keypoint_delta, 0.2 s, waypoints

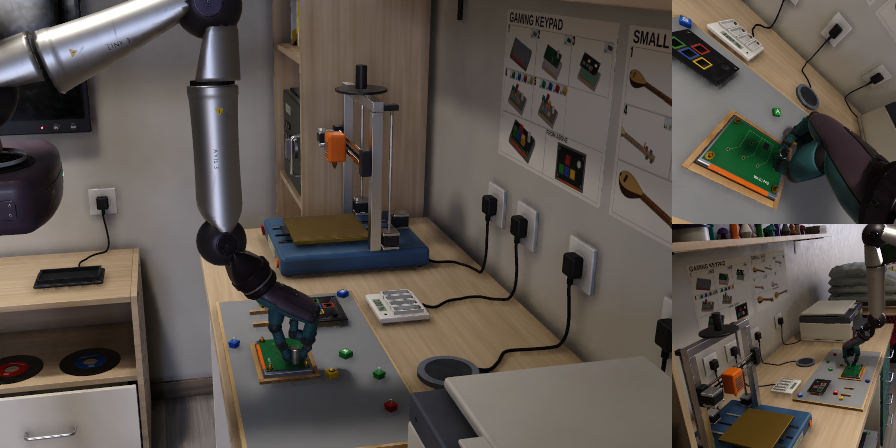R -66 614 1199, 0 100 0, 98 0 20, 4, tips 15 34 125, 16 60 125, 7 45 62, -10 43 56, -22 41 51. Base. Camera 1441, 0 31 95, 100 0 0

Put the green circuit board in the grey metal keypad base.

R500500501495500498504500500t500497500i499503500m500500500r500500500l500500500 B500500500
